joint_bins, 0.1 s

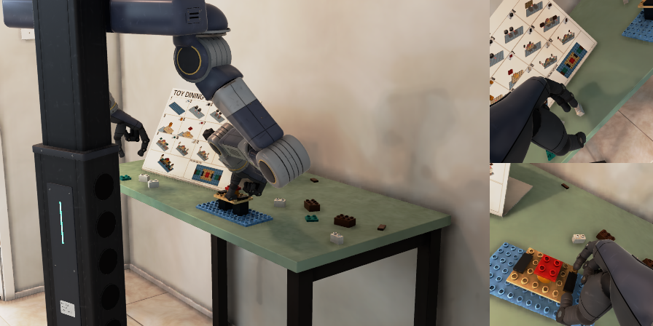R joints 89 43 -141 119 -11 -63 92, 357 -129 812, 9 28 -95, 95 -31 0, 25, tips 17 18 107, 17 74 108, 6 44 66, -10 42 58, -22 42 53. L joints 36 7 0 113 36 -103 -57, 381 289 886, 0 0 -100, -82 57 0, 41, tips 15 -18 124, 24 -75 126, 7 -75 126, -10 -40 66, -21 -39 60. Torso joints 606. Base. Camera -1294 -1235 1413, 81 54 -24, 55 -83 -1

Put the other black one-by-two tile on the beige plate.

128 128 128 128 128 128 128 76 128 128 128 128 128 128 128 128 129 128 127 130 128 127 129 128 128 128 128 128 128 128 111 128 128 128 128 128 128 128 128 128 128 128 128 128 128 128 128 128 128 128
